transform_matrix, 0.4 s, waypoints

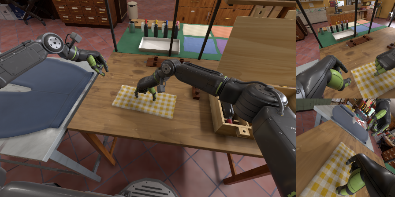R 524 87 28, 0 0 -100, 12 99 0, 52, tips 15 1 125, 15 92 126, 7 44 74, -10 40 66, -22 39 59. L 560 289 144, -13 -49 -87, -99 14 7, 8, tips 15 -30 124, 16 -63 125, 6 -43 74, -10 -40 66, -21 -39 60. Base. Head 8 50. Camera 100 13 535, 63 9 -77, 14 -99 0
right matrix: -0.993 0.116 -0.003 0.524 0.116 0.993 -0.002 0.087 0.003 -0.003 -1.000 0.028; gripper: 0.052; thumb: 0.015 0.001 0.125; index: 0.015 0.092 0.126; middle: 0.007 0.044 0.074; ring: -0.010 0.040 0.066; little: -0.022 0.039 0.059
left matrix: -0.085 -0.988 -0.125 0.560 -0.864 0.136 -0.486 0.289 0.497 0.067 -0.865 0.144; gripper: 0.008; thumb: 0.015 -0.030 0.124; index: 0.016 -0.063 0.125; middle: 0.006 -0.043 0.074; ring: -0.010 -0.040 0.066; little: -0.021 -0.039 0.060
base: 0.000 0.000 0.000
head: 0.141 0.873

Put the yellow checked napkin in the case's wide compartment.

right matrix: -0.993 0.118 -0.003 0.525 0.118 0.993 -0.002 0.087 0.002 -0.003 -1.000 0.015
left matrix: -0.085 -0.988 -0.125 0.560 -0.863 0.136 -0.486 0.289 0.497 0.067 -0.865 0.144; index: 0.015 -0.063 0.125
head: 0.142 0.873
